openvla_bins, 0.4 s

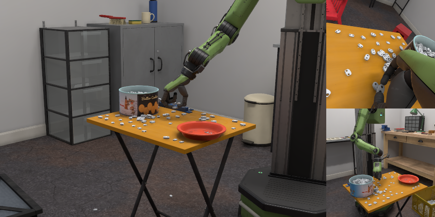R 46 2 1674, 5 99 16, -100 5 -3, 8, tips 18 30 107, 18 62 108, 7 44 69, -10 41 62. Base. Camera 444, 1 -97 -24

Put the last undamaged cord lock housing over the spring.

120 128 130 132 71 135 14 128 128 128 128 128 128 128 128 128 128 128 128 128 128 128
